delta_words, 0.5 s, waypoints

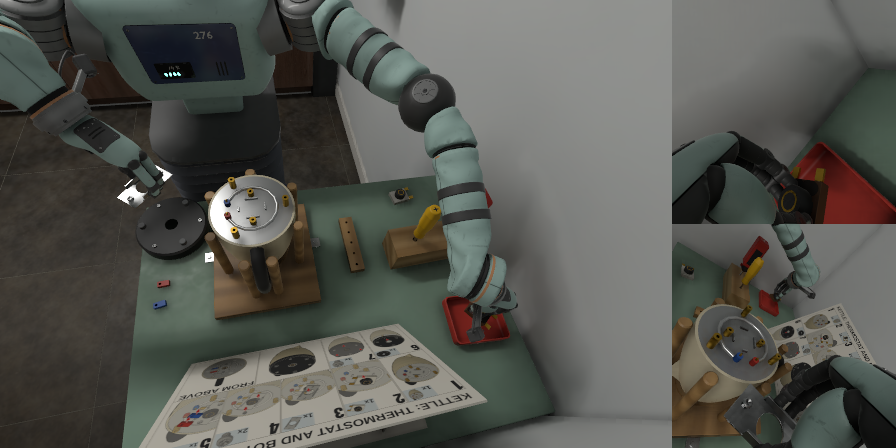R -268 427 309, 0 100 0, 88 0 -47, 33, tips 13 17 104, 18 61 105, 3 62 105. L 344 613 167, 0 100 0, -100 0 -10, 20, tips 12 -23 105, 17 -56 105, 3 -55 105. Base. Camera 693, 7 87 50, 100 -8 0

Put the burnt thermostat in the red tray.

R right 0 close 15t501520495i499487497m500493498 L left 1 down 7 away 1 tipaway 0 close 15t503483495i500511497m500504498 B500500500
